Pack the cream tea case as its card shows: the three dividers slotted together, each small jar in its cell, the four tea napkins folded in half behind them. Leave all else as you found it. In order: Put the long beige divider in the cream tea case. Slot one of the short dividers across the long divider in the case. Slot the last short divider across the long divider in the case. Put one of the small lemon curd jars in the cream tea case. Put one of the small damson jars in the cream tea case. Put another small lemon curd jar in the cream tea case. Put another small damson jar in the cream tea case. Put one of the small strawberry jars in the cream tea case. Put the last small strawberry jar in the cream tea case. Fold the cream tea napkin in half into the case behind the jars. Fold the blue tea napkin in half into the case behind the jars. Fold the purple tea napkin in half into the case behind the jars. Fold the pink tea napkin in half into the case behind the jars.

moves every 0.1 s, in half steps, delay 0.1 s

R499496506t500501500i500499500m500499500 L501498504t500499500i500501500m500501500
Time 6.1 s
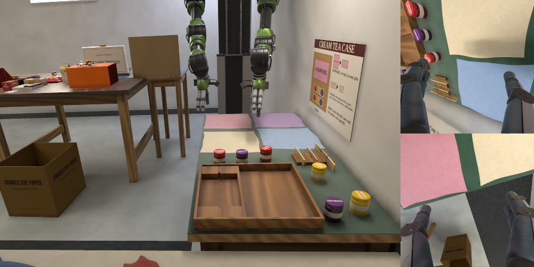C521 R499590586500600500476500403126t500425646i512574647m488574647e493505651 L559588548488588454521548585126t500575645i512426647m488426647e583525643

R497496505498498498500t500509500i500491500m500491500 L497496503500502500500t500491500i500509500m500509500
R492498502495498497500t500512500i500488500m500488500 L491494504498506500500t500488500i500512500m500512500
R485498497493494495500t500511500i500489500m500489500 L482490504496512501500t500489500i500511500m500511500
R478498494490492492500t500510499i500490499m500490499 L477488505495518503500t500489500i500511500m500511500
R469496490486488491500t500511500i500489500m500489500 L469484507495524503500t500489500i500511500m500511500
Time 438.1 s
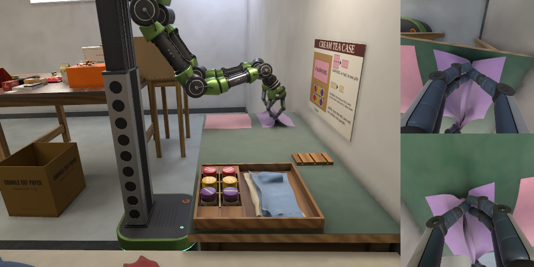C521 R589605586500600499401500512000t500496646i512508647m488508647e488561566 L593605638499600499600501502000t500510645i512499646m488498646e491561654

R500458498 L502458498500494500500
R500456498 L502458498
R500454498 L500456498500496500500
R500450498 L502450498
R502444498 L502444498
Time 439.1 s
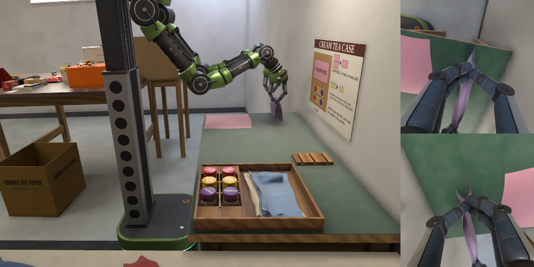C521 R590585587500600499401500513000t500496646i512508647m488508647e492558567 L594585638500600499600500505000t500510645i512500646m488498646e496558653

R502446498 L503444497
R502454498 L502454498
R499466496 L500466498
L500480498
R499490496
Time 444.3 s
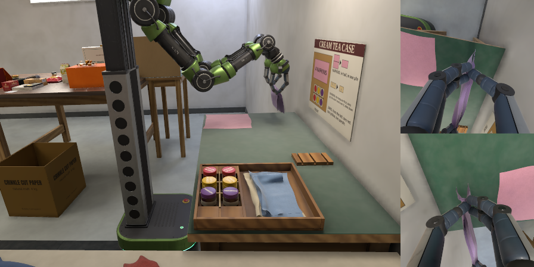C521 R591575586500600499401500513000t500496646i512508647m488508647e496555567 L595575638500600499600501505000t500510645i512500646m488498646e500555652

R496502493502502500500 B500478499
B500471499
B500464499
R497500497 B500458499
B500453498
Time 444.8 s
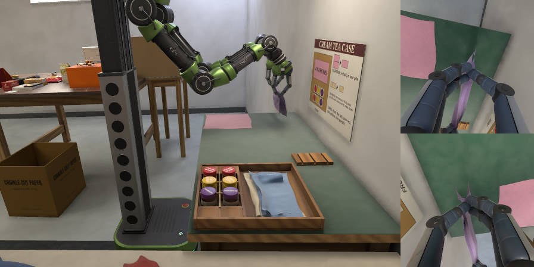C521 R590575571500600499401500514000t500496646i512508647m488508647e496555554 L594575623500600499600501505000t500510645i512500646m488498646e500555638

B500448498
B500441498
B500434497
B500434498
B500433498
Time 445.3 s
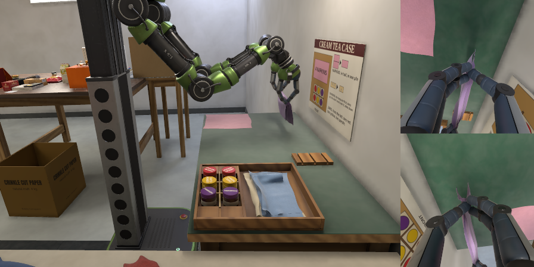C521 R589575535500600500401500515000t500496646i512508647m488508647e494554519 L593575586500600500600500504000t500510645i512500646m488498646e499555603

B499431498
B499429498
B500427497
B500426497
B500426497
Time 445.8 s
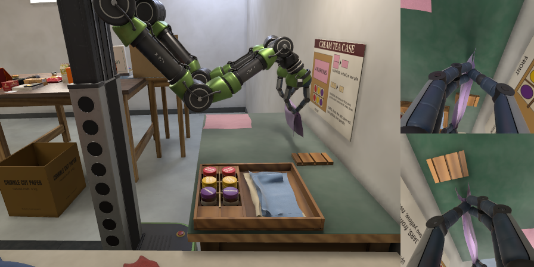C521 R587575500500600499401500516000t500496646i512508647m488508647e493554488 L592575552500600499600500503000t500510645i512500646m488498646e497555572

B500427498
B500428498
B500430498
B500433498
B500436498
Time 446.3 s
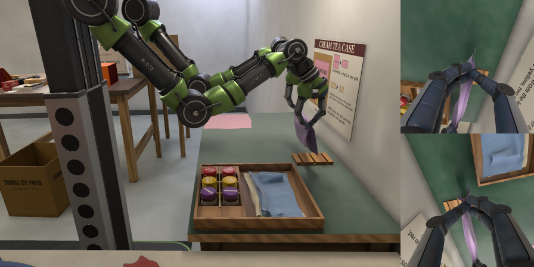C521 R585575460500600500401500516000t500496646i512508647m488508647e490554449 L590575512500600499600501502000t500510645i512500646m488498646e496555533

B500440498
B500445498
B500450498
B499456498
B500461499
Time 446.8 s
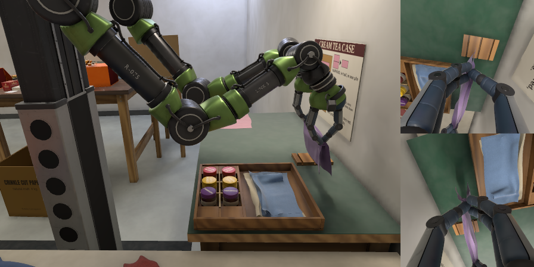C521 R583575429500600500401500517000t500496646i512508647m488508647e488554418 L588575480499600500600501501000t500510645i512500646m488498646e494555502

B500468499
B500474499
B500481499
B500487500
hold
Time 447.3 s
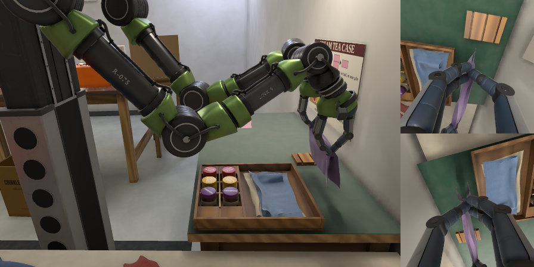C521 R582575414500600500402500517000t500496646i512508647m488508647e487554401 L587575465499600500600501501000t500510645i512500646m488498646e493555485

hold
hold
hold
hold
hold
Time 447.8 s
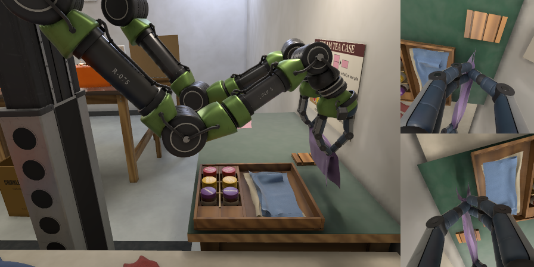C521 R582575414500600499402500517000t500496646i512508647m488508647e487554400 L587575466499600499600501501000t500510645i512500646m488498646e493555484

hold
hold
hold
hold
hold
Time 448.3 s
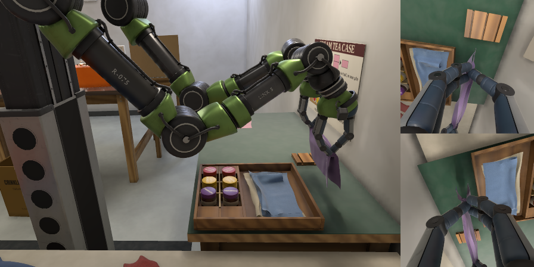C521 R582575414500600500402500517000t500496646i512508647m488508647e487554400 L587575465499600499600501501000t500510645i512500646m488498646e493555484

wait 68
R497508495 L497508495
R498518488 L496518489
R495532478500498500500 L493532479
R496542472 L492542471
R495548466 L491550465
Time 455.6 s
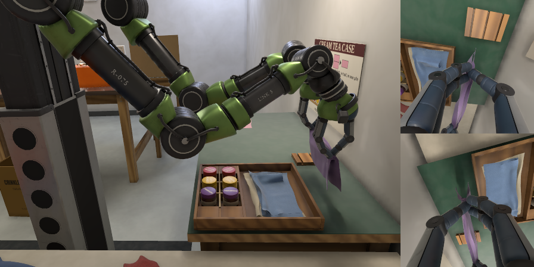C521 R582577412500600499401500517000t500496646i512508647m488508647e486555399 L587577464499600499600501501000t500510645i512500646m488498646e492556483

R494552464500498500500 L490554463
R488554464 L484554464
R481552469 L477550468
R471546478500498498500 L466546476
R462538484 L458538486
